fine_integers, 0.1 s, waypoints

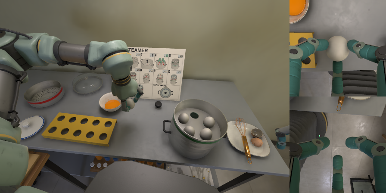R 349 -345 217, -1 0 -100, -31 -95 1, 30, tips 0 -23 146, 20 12 146, -20 12 146. L 446 172 177, 24 1 -97, 58 -80 13, 33, tips 0 26 146, 23 -12 147, -20 -12 146. Base. Head 14 44. Camera 105 19 569, 70 17 -70, 24 -97 0
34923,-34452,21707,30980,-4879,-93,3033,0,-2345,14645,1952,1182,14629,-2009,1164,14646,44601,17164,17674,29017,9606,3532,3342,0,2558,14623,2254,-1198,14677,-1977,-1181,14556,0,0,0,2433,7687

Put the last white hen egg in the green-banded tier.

34925,-34416,21714,31002,-4715,-73,3111,0,-2358,14611,1958,1193,14624,-1995,1197,14683,46174,8464,19930,28979,9581,3518,1857,0,1619,14293,1246,-282,14222,-1258,-690,14188,8,-25,0,2595,7687
